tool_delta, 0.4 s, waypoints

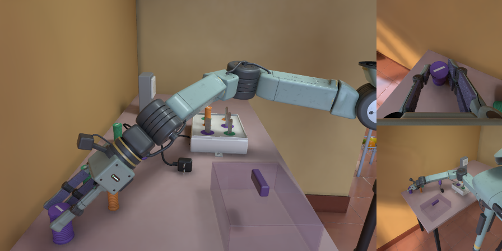R -223 339 427, -71 62 -35, -44 0 90, 37. Base. Camera 395, 1 35 94, 100 -3 0

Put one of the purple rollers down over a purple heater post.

R545502460500500500495 B500500500
